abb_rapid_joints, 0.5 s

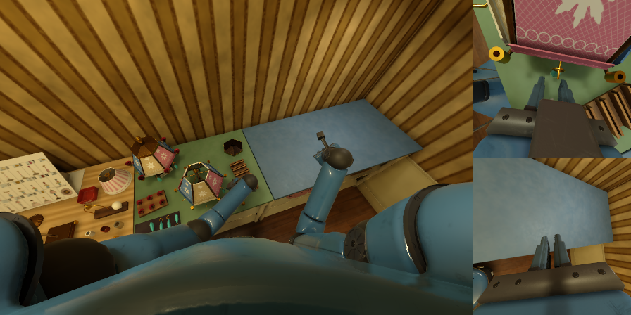R joints 28 0 128 0 -85 123, 489 -432 325, 60 -32 -74, 29 -77 57, 13. L joints -44 15 65 -26 -95 120, 424 24 59, 13 49 -86, 97 -26 0, 30. Torso joints 782. Base. Camera 100 -5 934, 54 -3 -84, -6 -100 0
T_ROB_R: MoveAbsJ [27.8,0.2,127.8,-0.1,-85.3,123.5], vmax, fine, tool0;
T_ROB_R: g_MoveTo 12.9;
T_ROB_L: MoveAbsJ [-43.6,14.9,64.9,-26.3,-94.9,119.8], vmax, fine, tool0;
T_ROB_L: g_MoveTo 30.0;
Set_torso [782.2];
Set_base [0.0,0.0,0.0];

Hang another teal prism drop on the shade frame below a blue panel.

T_ROB_R: MoveAbsJ [27.9,0.2,127.8,0.0,-85.3,123.4], vmax, fine, tool0;
T_ROB_L: MoveAbsJ [-46.0,15.7,65.7,-26.1,-97.1,121.4], vmax, fine, tool0;
Set_base [-0.1,0.1,0.0];
